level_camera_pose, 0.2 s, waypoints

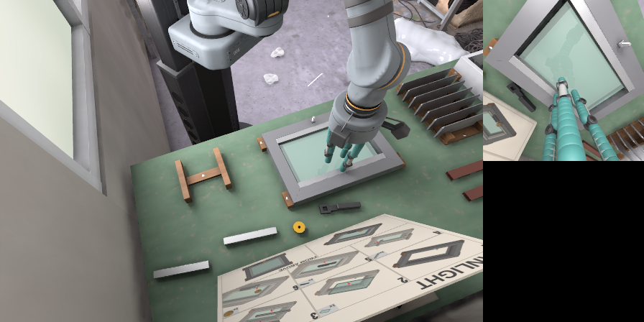R 195 618 351, 0 100 -2, -32 2 95, 34. Base. Camera 661, -7 86 50, 100 9 0
R549655338500600498468502595034 B500500500

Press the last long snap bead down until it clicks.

R546650336500600500468500595042
